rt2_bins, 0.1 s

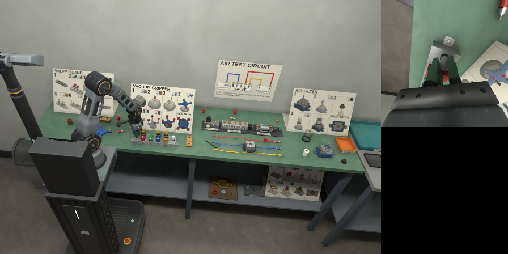R 324 -192 66, -1 0 -100, 84 54 0, 17. Base. Camera -922 -566 1323, 73 2 -68, 8 -100 5

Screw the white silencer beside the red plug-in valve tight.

0 128 128 128 128 128 87 232 128 128 128
